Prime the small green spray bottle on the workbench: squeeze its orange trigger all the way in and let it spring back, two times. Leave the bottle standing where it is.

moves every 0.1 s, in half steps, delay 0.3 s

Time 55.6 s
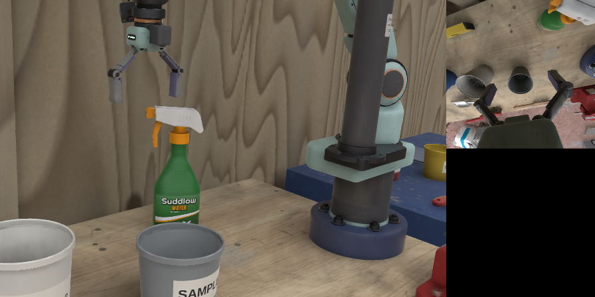C515 R477543452500600500572500569092e537471476

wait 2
Re494500511
Re490502520
Re488502526
Re485504526
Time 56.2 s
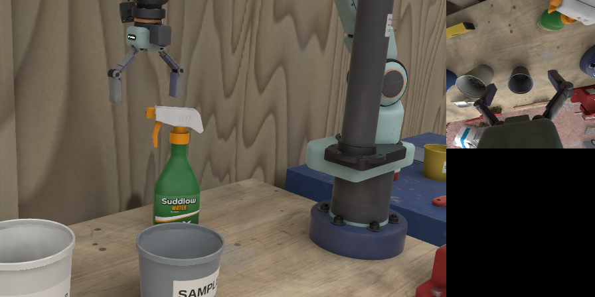C515 R477543452500600500572500569092e537471476

Re484504525
Re484506525
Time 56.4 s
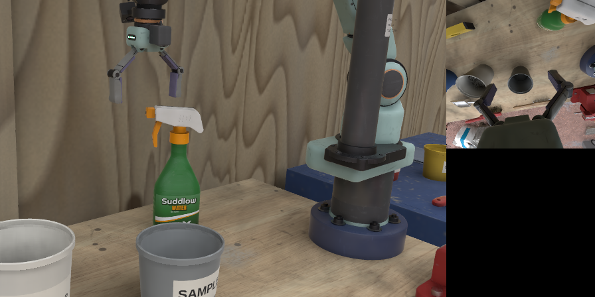C515 R477543452500600500572500569092e536471477

R500500500500500500490e482508524
R501508506506504502500e486506512
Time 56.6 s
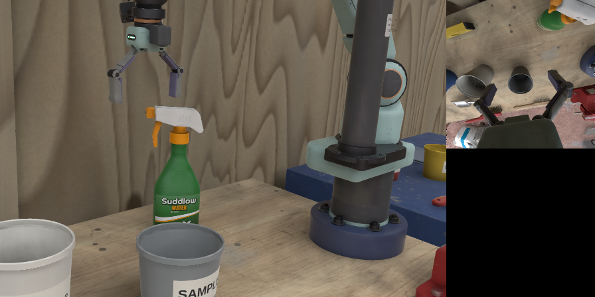C515 R476543452500600500572500569092e535472479

R503518512513508502500e490506497
R504534521524516505500e492508481
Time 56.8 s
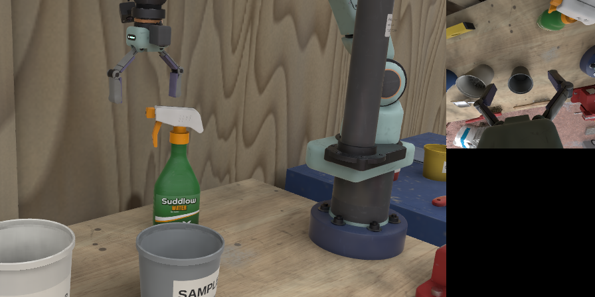C515 R476543452500600500572500569092e534472481

R505546526531522508500
R506554532539526512500
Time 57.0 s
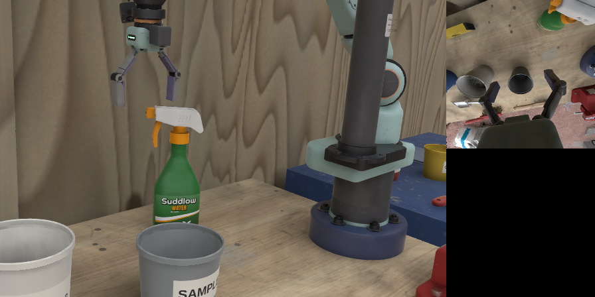C515 R476544453500600501573500569082e533472482

R508556536540526513500
R508556536543526512500
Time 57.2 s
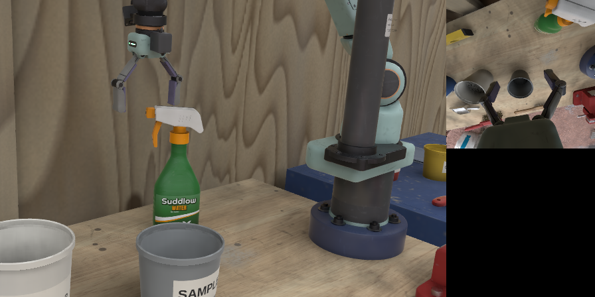C515 R477546454499600507575497566082e532473481

R507554538543526512500
R508552536543528512500
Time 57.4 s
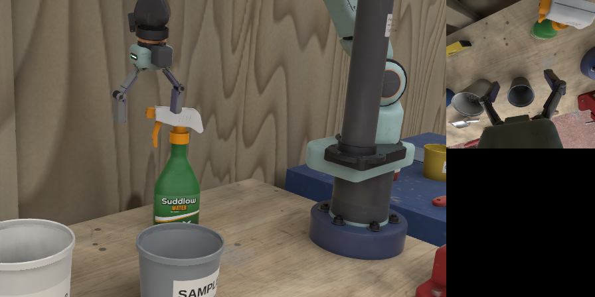C515 R477550456497599517580493560082e531474479

R508548536543528512500
R508544536543528512500
